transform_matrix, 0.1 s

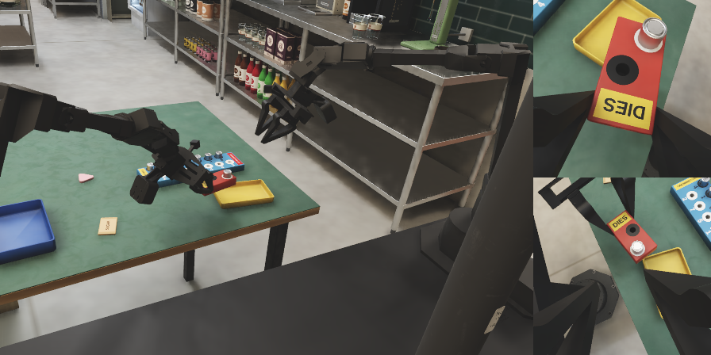R 389 -113 1014, 9 53 -85, 99 -16 0, 38. L 416 13 894, 16 -60 -79, -96 -27 0, 44. Camera -365 344 1422, 73 -46 -50, -48 -87 11
right matrix: 0.133 0.987 0.086 0.389 0.836 -0.158 0.526 -0.113 0.533 0.002 -0.846 1.014; gripper: 0.038
left matrix: 0.211 -0.964 0.161 0.416 -0.757 -0.265 -0.597 0.013 0.618 0.005 -0.786 0.894; gripper: 0.044

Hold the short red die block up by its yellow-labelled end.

right matrix: 0.123 0.988 0.098 0.414 0.855 -0.155 0.494 -0.096 0.503 0.023 -0.864 0.993
left matrix: 0.191 -0.971 0.142 0.417 -0.763 -0.239 -0.600 0.003 0.617 0.006 -0.787 0.894; gripper: 0.039
